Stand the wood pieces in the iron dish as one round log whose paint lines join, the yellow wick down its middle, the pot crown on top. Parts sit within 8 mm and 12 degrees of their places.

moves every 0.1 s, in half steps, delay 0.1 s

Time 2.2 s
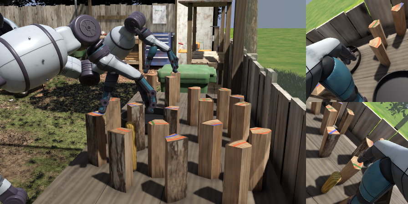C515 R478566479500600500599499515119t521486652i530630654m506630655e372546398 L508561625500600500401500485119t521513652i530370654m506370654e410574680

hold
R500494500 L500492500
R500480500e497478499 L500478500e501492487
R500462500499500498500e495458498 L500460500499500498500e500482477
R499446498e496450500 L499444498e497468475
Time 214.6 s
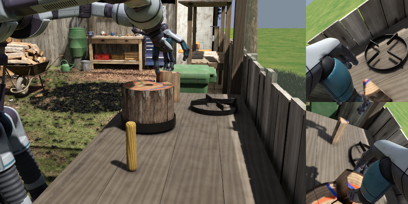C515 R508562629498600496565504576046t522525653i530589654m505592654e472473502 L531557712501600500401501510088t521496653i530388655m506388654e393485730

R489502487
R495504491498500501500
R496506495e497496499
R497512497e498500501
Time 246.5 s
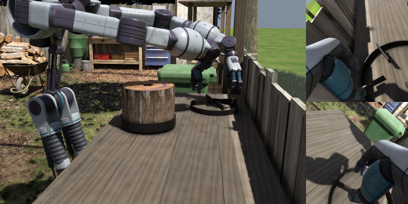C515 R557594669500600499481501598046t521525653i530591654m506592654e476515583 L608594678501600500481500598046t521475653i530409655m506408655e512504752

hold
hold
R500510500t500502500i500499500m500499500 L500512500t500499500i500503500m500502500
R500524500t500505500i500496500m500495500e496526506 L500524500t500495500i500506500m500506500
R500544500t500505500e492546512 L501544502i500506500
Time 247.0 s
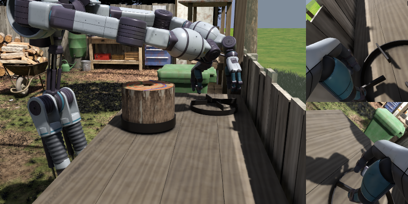C515 R557595668500600499481501598045t521526653i530591654m506591654e476515583 L608595678501600500481500598044t521475653i530411655m506409655e512505751

R501556502t500505500i500496500m500495500e490556514 L503554501t500495500i500507500m500506500
R501558502t500504500i500496500m500495500e489554517 L501560497t500496500i500506500m500506500
R500554500t500504500i500496500m500495500e491542516 L502554499t500496500i500507500m500506500
R501536497t500504500i500496500m500495500e494522513 L502534499t500496500i500507500m500506500
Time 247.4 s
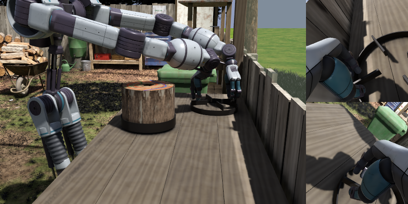C515 R557607669500600500481500598032t522532653i530585654m506584654e474527587 L608607678500600501481499598030t522469653i529419655m506418655e512511748

R498524501t500504500i500496500m500495500e495512510 L498522501t500495500i500507500m500506500
R498512501t500504500i500496500m500495500 Lt500495500i500507500m500506500
Rt500504500i500496500m500495500 Lt500495500i500507500m500506500
Rt500504500i500496500m500495500 L502500499t500495500i500507500m500506500
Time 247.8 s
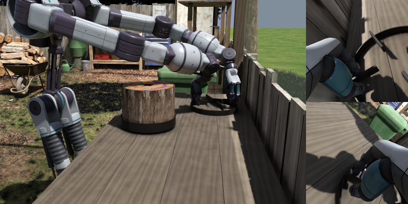C515 R557611669500600500481500598023t522536653i530581654m506579654e474530589 L608611678501600501481500598018t522464653i529427655m506424655e512515746

Rt500504500i500496500m500495500 Lt500495500i500504500m500506500
Rt500504500i500496500m500495500 Lt500495500i500502499m500506500
Rt500504500i500496500m500495500 Lt499495500m500506500
Rt499505500i500496500m500495500 Lt499495500m500500499
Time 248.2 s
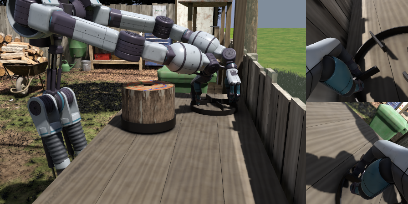C515 R557611668500600500481500598013t522541653i530576654m506572654e474530589 L608611678501600501481500598006t522458653i530431656m506431655e512515746

Rt499505500i500496500m500500499 Lt500494500
Rt500505500i500496500m500501499 Lt501493498i500506498m500505498
Rt500500499i500495500 Lt502482493i500515494m501512496
Ri500495500 Lt504471487i499523490m501515494
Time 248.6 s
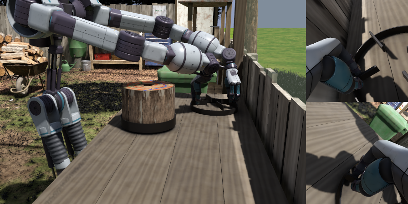C515 R557611669500600500481500598005t521546654i530571654m506571654e474530589 L608611678501600501481500598003t521454654i530431655m505431655e512515746

Rt501508498i500496499m500498500 Lt504467485i499523490m501514493
Rt502521493i500489495m501494498 Lt504466485i500522490m501514493
Rt504533487i499482491m501490496
Rt504533485i499479490m501490495
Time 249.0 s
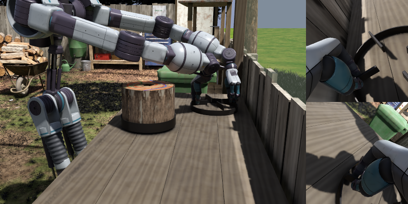C515 R557611668500600500481500598001t521548653i530569654m506570654e474530589 L608611678501600501481500598000t521454653i529434654m505434655e512515746

hold
Rm500490495
hold
hold
L497498499
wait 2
R500490500 L497490499
R500478500 L497478499
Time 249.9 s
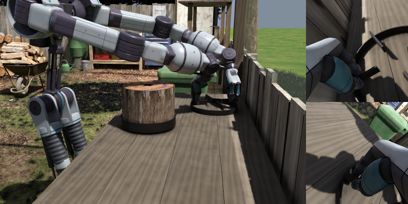C515 R557611669500600500481500598000t521549652i529569654m506570654e474530589 L608611678501600500481500598000t522454653i530434654m505434655e512515746

R503454501 L499452498
R500432500 L497430499
R498410501500502500500e505450475 L496410500500502500500e499448520
R497400499500504500500e508442469 L494398496e499440520
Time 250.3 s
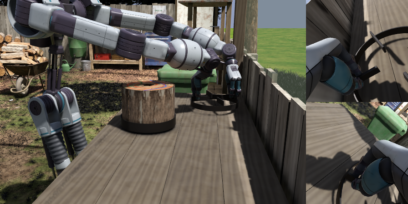C515 R557603669500600500481500598000t521549652i529569654m506570654e474526586 L609603678501600500481500598000t522454653i530434654m505434655e512510749

R495390498500504500500e504438464 L492388490500504500500e498440518
R487390494500504500500e499442458 L487392488501506502500e496444517
R479390489500506500500e495442446 L477396479501506502500e496446517
R468394482501510502500e489442436 L467396468501508502500e495446515
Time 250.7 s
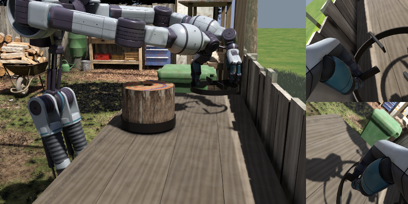C515 R556585669500600499483501599000t521549652i529569654m506570654e475514578 L608583677501600500484500599000t522454653i530434654m505434655e511498754

R455402472501510502500e478446425 L454404455500508500500e493450515
R443412461502510499500e471450415 L440416448500508500500e490454514
R429430454500510500500e461458406 L428434439501510502500e492460512
R423446448501510502500e454464406 L421450431501510502500e494466507
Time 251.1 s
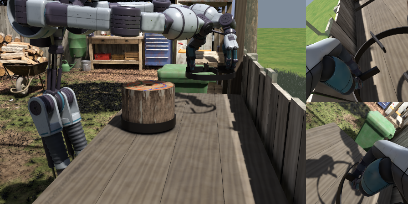C515 R547562663501600499490501600000t522549652i529569654m506570654e471503562 L599561667502600500490500599000t522454653i530434654m505434655e510487758

R419464443501510502500e448474406 L416468429501510502500e495472504
R418474439501510502500e442478406 L415476427500510500500e496476501
R414484440501510502500e437484410 L411486426501510502500e500480496
R412492441501508502500e433488416 L408494425499508503500e502484489
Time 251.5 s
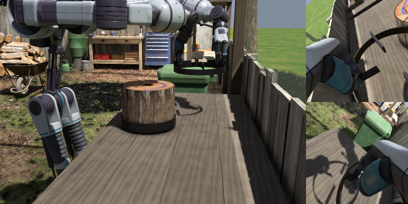C515 R529555652500600499498501600000t521549652i529569654m506570654e459497541 L582553652502600500498500600000t522454653i530434654m505434655e508480759

R414492440500508500500e430488419 L410494425498508501500e504484483
R414492440500510500500e425486423 L410494425500510500500e507482478
R412496441501510502500e422490427 L408500425501510502500e510486471
R413494438501510502500e419490430 L410498425499510503500e511484466
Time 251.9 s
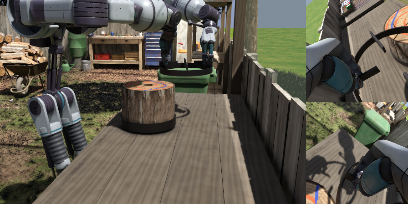C515 R510554639501600500505500600000t522549652i529569654m506570654e444494524 L563553636502600500504499600000t522454653i530434654m505434655e509477756

R416494440501510502500e415490433 L412496424498510501500e511480462
R414496440499510503500t504531487i500478490 L410498425500510500500t504465484m501513494e512480457
R413496438498508501500 L408498425500508500500e512480453
R413494438500506500500 L411496428498506501500e511476449
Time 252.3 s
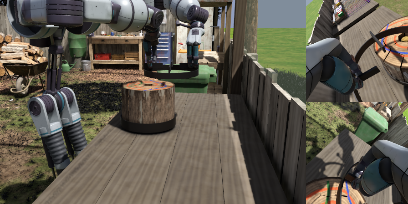C515 R492554627500600500512500599000t522549653i532569654m506570654e426493510 L544553620501600500512500599000t522454653i530434654m505434655e512473748

R414496440501504502500t501533485i491482491 L415500433499504503500e510476447
R419500443 L421500436e510476445
R435512452 L436512449500502500500e507482450
R453522464t504533485i496480490 L451524465e506492459
